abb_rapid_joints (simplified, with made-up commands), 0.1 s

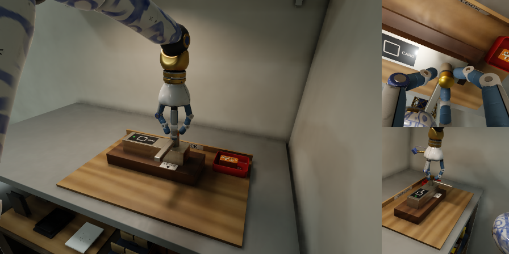R joints -17 33 -34 84 19 69 87, 567 -50 144, 0 0 -100, -27 -96 0, 31, tips 0 -23 146, 21 12 146, -20 12 147. Torso joints 454. Camera 56 -186 411, 89 15 -43, 19 -98 4
MoveAbsJ [-17.0,33.0,-33.6,83.8,18.9,68.8,86.7], v10, fine, tool0;
g_MoveTo 31.2;
Set_thumb [0.0,-23.4,146.0];
Set_index [20.7,11.8,146.2];
Set_middle [-20.4,12.0,146.5];
Set_torso [454.0];

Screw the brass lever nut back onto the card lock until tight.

MoveAbsJ [-13.2,31.8,-27.6,83.7,15.3,68.2,62.8], v300, fine, tool0;
g_MoveTo 31.3;
Set_thumb [0.0,-23.5,146.0];
Set_index [21.0,11.9,146.2];
Set_middle [-20.2,11.7,146.5];
